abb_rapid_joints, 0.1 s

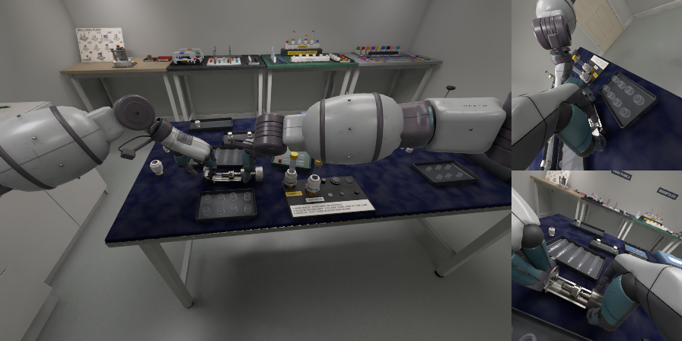R joints 128 34 -105 106 51 -59 90, 790 20 39, 0 20 -98, 100 3 0, 24, tips 21 27 153, 22 87 154, 9 56 78. L joints 104 53 -67 103 98 -62 -52, 749 161 73, 23 -2 -97, 1 100 -2, 18, tips 21 -32 153, 23 -85 154, 8 -54 93. Torso joints 297. Base. Head -1 40. Camera 258 -2 495, 76 -2 -65, -2 -100 0
T_ROB_R: MoveAbsJ [128.3,33.6,-105.0,106.5,51.0,-58.6,90.0], vmax, fine, tool0;
T_ROB_R: g_MoveTo 23.9;
T_ROB_R: Set_thumb [21.1,27.3,152.8];
T_ROB_R: Set_index [22.3,87.1,154.4];
T_ROB_R: Set_middle [8.7,56.2,78.3];
T_ROB_L: MoveAbsJ [103.7,53.3,-67.3,103.1,98.1,-62.1,-52.1], vmax, fine, tool0;
T_ROB_L: g_MoveTo 17.6;
T_ROB_L: Set_thumb [20.7,-31.6,153.5];
T_ROB_L: Set_index [22.6,-85.3,154.2];
T_ROB_L: Set_middle [8.4,-54.1,92.6];
Set_torso [296.7];
Set_base [0.0,0.0,0.0];
Set_head [-1.3,40.3];

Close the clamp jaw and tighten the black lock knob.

T_ROB_R: MoveAbsJ [128.3,33.6,-105.0,106.4,51.1,-58.6,89.9], vmax, fine, tool0;
T_ROB_R: g_MoveTo 8.9;
T_ROB_R: Set_thumb [23.9,58.7,143.8];
T_ROB_R: Set_index [27.6,55.1,144.3];
T_ROB_R: Set_middle [8.8,56.3,78.2];
T_ROB_L: MoveAbsJ [102.3,54.2,-68.1,105.2,97.8,-59.2,-53.1], vmax, fine, tool0;
T_ROB_L: g_MoveTo 17.3;
T_ROB_L: Set_thumb [20.9,-31.5,153.5];
T_ROB_L: Set_index [22.6,-85.1,155.2];
T_ROB_L: Set_middle [8.3,-54.0,92.6];
Set_base [0.0,-0.1,0.0];
Set_head [-1.5,40.4];
